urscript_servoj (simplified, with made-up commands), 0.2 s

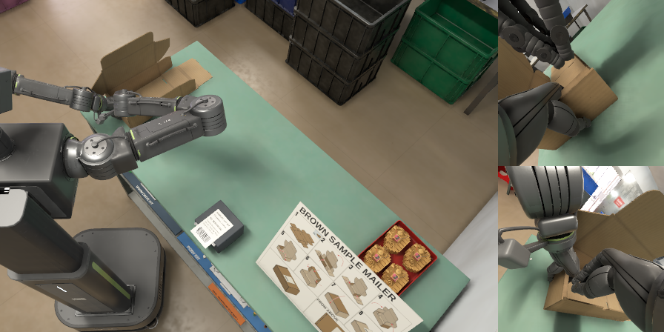R joints 88 68 -112 140 27 -55 75, 422 -173 915, 12 5 -99, 94 32 13, 0, tips 13 33 105, 18 43 106, 4 42 105, -11 42 102, -23 44 92. L joints 81 5 -114 91 41 -40 64, 458 -139 817, 2 -3 -100, -63 78 -4, 3, tips 13 -32 104, 18 -47 105, 5 -48 105, -11 -48 102, -24 -48 92. Torso joints 716. Base. Camera -458 -537 2084, 48 -5 -88, -4 -100 4
right: servoj([1.5416, 1.1862, -1.9587, 2.4382, 0.4670, -0.9667, 1.3085])
right: rq_move(255)
right: set_thumb([0.013, 0.033, 0.105])
right: set_index([0.018, 0.043, 0.106])
right: set_middle([0.004, 0.042, 0.105])
right: set_ring([-0.011, 0.042, 0.102])
right: set_little([-0.023, 0.044, 0.092])
left: servoj([1.4163, 0.0958, -1.9950, 1.5968, 0.7169, -0.6957, 1.1103])
left: rq_move(246)
left: set_thumb([0.013, -0.032, 0.104])
left: set_index([0.018, -0.047, 0.105])
left: set_middle([0.005, -0.048, 0.105])
left: set_ring([-0.011, -0.048, 0.102])
left: set_little([-0.024, -0.048, 0.092])
set_torso([0.716])
set_base([0.000, 0.000, 0.0000])

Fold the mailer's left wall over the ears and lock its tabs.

right: servoj([1.5257, 1.1683, -1.9583, 2.4330, 0.4532, -0.9895, 1.3317])
right: set_thumb([0.015, 0.054, 0.096])
right: set_index([0.016, 0.031, 0.101])
right: set_middle([0.004, 0.037, 0.102])
left: servoj([1.4109, 0.0954, -1.9952, 1.5921, 0.7150, -0.6926, 1.1125])
left: rq_move(255)
left: set_thumb([0.020, -0.073, 0.075])
left: set_index([0.016, -0.025, 0.093])
left: set_middle([0.004, -0.036, 0.099])
left: set_ring([-0.010, -0.043, 0.100])
left: set_little([-0.024, -0.047, 0.092])
set_base([0.000, 0.000, -0.0001])
